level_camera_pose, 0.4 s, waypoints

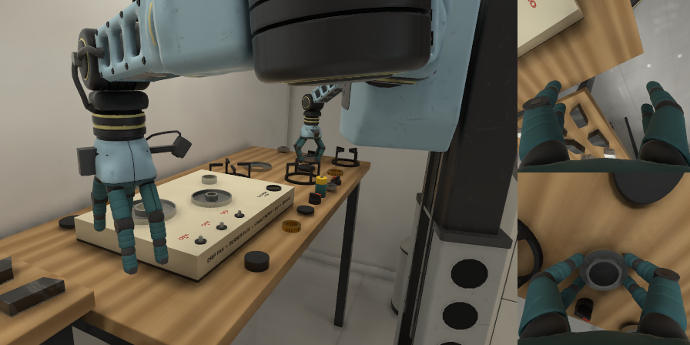R 216 340 1430, 0 100 0, -99 0 -15, 51, tips 19 -33 131, 19 34 131, -19 35 131, -19 -34 131. L -165 218 431, 0 100 0, 60 0 -80, 112, tips 19 66 131, 19 -66 131, -19 -66 131, -19 66 131. Base. Camera 361, 1 28 96, 100 -3 0
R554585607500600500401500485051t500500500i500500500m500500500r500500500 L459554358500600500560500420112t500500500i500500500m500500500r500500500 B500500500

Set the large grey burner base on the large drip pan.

R553581606500600499401500484036t500517497i500472492m500471492r500528492 L459554358499600500561500421112t500501501i500500501
